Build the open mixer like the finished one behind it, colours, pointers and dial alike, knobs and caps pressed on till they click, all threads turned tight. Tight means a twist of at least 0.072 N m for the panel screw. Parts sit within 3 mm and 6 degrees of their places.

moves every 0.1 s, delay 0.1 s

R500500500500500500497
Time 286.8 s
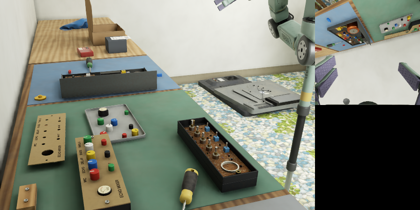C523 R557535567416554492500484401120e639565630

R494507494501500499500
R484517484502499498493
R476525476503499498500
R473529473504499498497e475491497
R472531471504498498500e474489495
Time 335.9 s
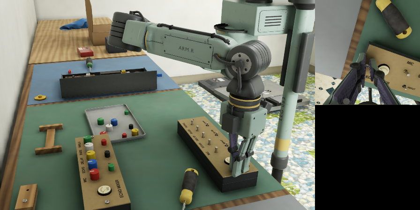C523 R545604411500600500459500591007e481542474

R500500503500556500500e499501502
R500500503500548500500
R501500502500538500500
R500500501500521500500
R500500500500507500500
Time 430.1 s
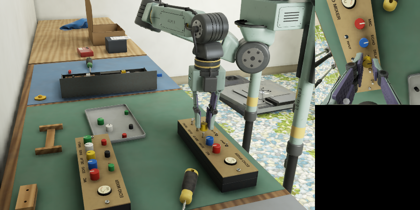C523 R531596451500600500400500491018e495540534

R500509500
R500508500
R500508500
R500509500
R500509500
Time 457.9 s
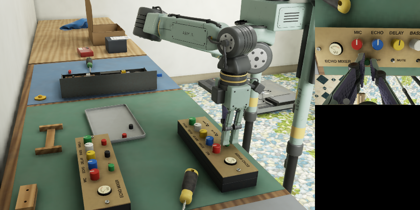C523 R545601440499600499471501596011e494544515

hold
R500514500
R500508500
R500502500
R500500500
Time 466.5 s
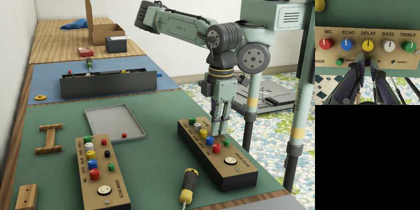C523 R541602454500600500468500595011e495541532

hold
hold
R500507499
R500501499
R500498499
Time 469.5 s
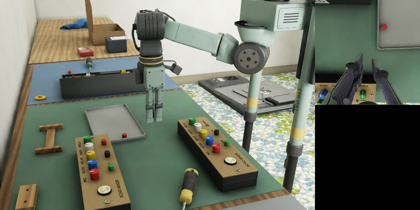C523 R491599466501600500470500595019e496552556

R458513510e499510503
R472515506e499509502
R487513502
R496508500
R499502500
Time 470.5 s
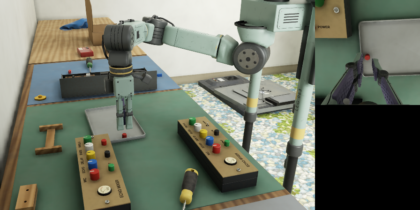C523 R475607470500600500470500596019e496557557

R500517500
R500514500500499500500
R500508500
R500502500
hold
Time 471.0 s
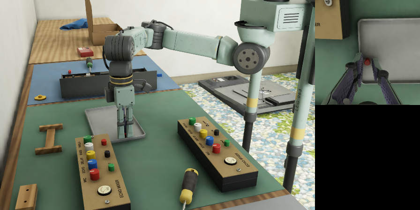C523 R475613470500600500468500595019e495561558

R500500500500500500481
hold
hold
hold
hold
hold
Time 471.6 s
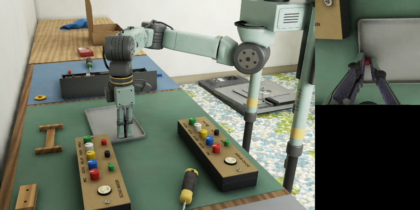C523 R475613470500600500468500595012e495561558

hold
hold
hold
hold
R500489500
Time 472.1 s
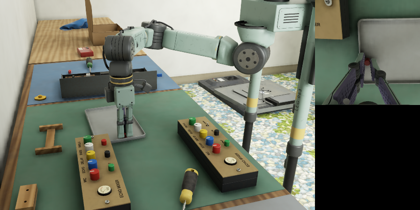C523 R475613470500600500468500595011e495561558

R502478500e502486500
R510471500
R521472500
R535477499
R545483498e504487503
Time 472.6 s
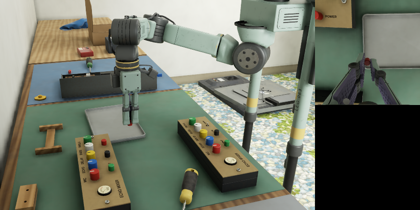C523 R484600470499600500468500595011e497554558

R550486499500501499500e504486502
R551488499e503488500
R552490499500501499500e502489497
R553493499e502488494
R552495499
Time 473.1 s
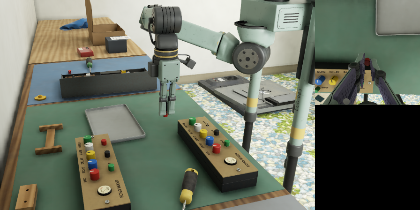C523 R511594469499600500469500595011e499546558

R552498499500501499500
R552500498
R547503498
R532510499
R514515499
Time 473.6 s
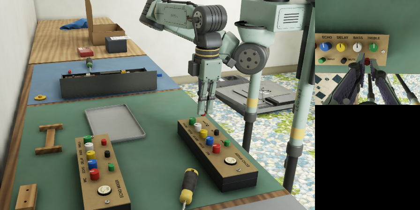C523 R536595469499600500470500595011e498541550

R505512499
hold
R500500500
hold
hold
R499504500e501498501
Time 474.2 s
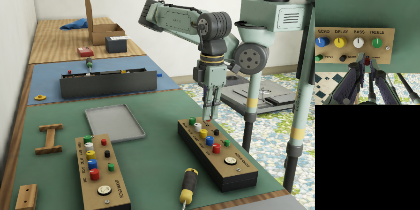C523 R537598469500600500470500595011e497542550

R499507501
R500508501
R500509500
R500509500
R500509500
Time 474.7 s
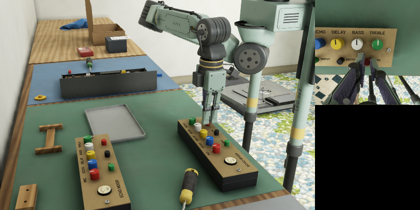C523 R537601469500600500470500595011e497543550

R500511500
R500514500
R500515500
R500514500
R500508500
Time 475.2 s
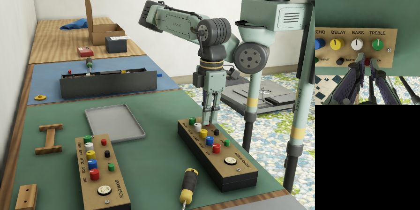C523 R537602469500600499470501595011e497543550

R500501500
R500499500
R500497500
hold
hold
R500500500
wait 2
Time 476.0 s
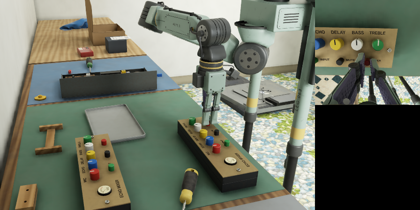C523 R537602469500600500470500595011e497543550

hold
R500500500500500500510
R500500500500500500508
hold
hold
R500495500
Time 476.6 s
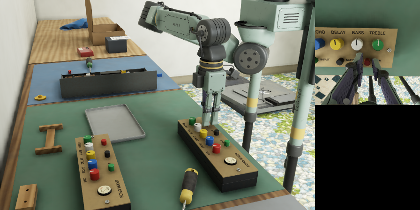C523 R537602469500600500470500595019e497543550

R500481500
R500468500
R499462499
R497464496498500502513
R493468490495500504500
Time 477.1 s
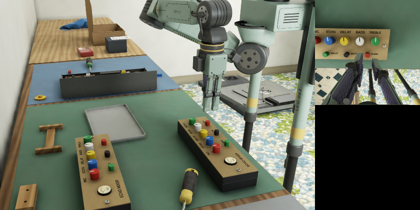C523 R536586468499600498470502595021e499538550

R490477486492500506523
R488484484491500507500
R488488484491500507521
R488491484491500507500
R489491484490500507518e503497505
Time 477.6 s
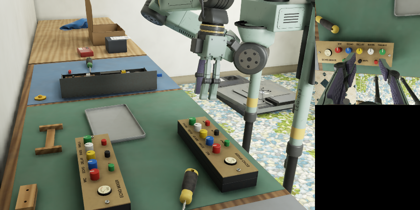C523 R530577460487598483469513594056e500535551

R489491485490500507500
R489491485491500507519
R489492485491500507500e494511496
R491493488492500506500e491517493
R495496494e494512496
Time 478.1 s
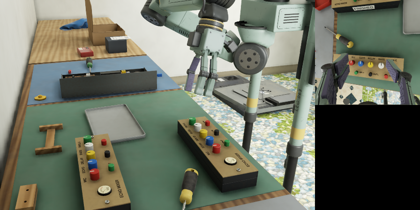C523 R524573452476591467467524591079e499538550

hold
hold
hold
hold
hold
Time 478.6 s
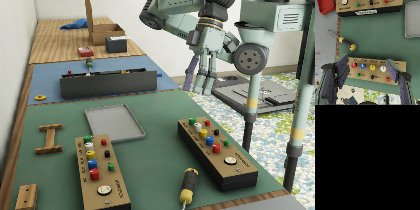C523 R524572452475591466467525591079e499539550

hold
hold
hold
hold
hold
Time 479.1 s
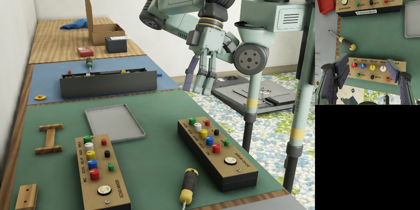C523 R524572452475591466467525591079e499539550

done
